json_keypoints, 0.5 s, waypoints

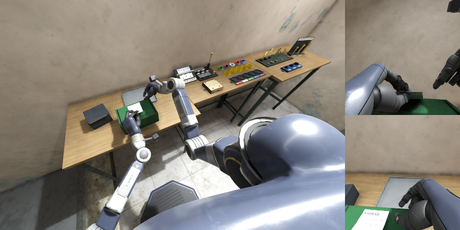R 629 -102 138, 12 67 -73, 99 -13 4, 5, tips 15 32 125, 15 61 125, 6 44 74, -10 40 66, -21 39 60. L 543 -19 118, 88 -36 -31, -45 -43 -78, 0, tips 16 -42 124, 25 -50 125, 6 -58 124, -10 -43 56, -22 -42 51. Base. Camera 101 -33 624, 54 -26 -80, -43 -90 0
{"right": {"points": [614.9, -181.9, 226.3, 616.6, -99.9, 137.8, 641.5, -103.2, 138.8], "thumb": [15.2, 32.2, 124.5], "index": [15.5, 61.1, 125.3], "middle": [6.2, 43.7, 74.2], "ring": [-9.8, 40.5, 66.0], "little": [-20.9, 38.8, 59.8]}, "left": {"points": [437.6, 24.7, 155.9, 538.4, -23.0, 110.6, 547.5, -14.3, 126.2], "thumb": [15.5, -42.3, 123.8], "index": [24.7, -50.1, 125.3], "middle": [6.4, -58.1, 123.9], "ring": [-10.2, -42.8, 56.0], "little": [-22.0, -42.1, 51.2]}, "base": [0.0, 0.0, 0.000]}

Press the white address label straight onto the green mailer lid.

{"right": {"points": [613.6, -157.3, 221.8, 615.3, -75.3, 133.4, 640.3, -78.6, 134.4], "thumb": [15.2, 32.0, 124.5], "index": [15.3, 61.4, 125.4], "middle": [6.9, 43.7, 74.3], "ring": [-9.9, 40.8, 66.1], "little": [-20.6, 38.8, 59.8]}, "left": {"points": [437.6, 24.6, 155.9, 538.5, -23.0, 110.6, 547.6, -14.3, 126.2], "thumb": [17.9, -53.6, 119.6], "index": [21.7, -42.1, 122.2], "middle": [6.0, -54.8, 122.5], "ring": [-10.3, -42.8, 56.1], "little": [-21.6, -41.7, 51.4]}, "base": [0.0, -0.1, 0.000]}
